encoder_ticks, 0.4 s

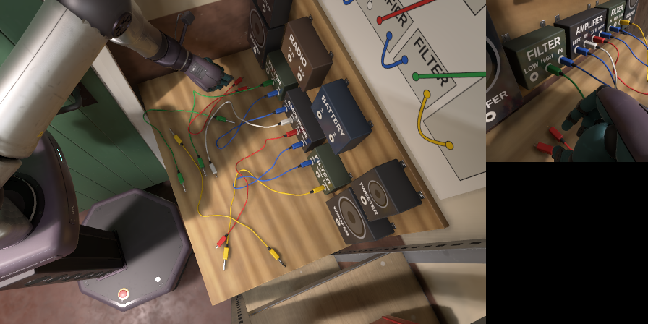R joints -28 71 20 86 77 -62 19, 589 270 92, 59 23 -78, 38 -92 1, 12, tips 15 28 124, 15 66 126, 7 43 74, -10 41 66, -22 39 59. Torso joints 840. Base. Camera 404 -233 892, 15 27 -95, 92 -38 4
1731,2860,2274,3025,2929,1347,2264,12,15,28,124,15,66,126,7,43,74,-10,41,66,-22,39,59,840,0,0,2048

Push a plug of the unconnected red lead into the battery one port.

1720,2889,2273,2994,2925,1344,2279,11,15,29,124,15,66,126,6,43,73,-10,40,65,-21,40,58,840,0,0,2048
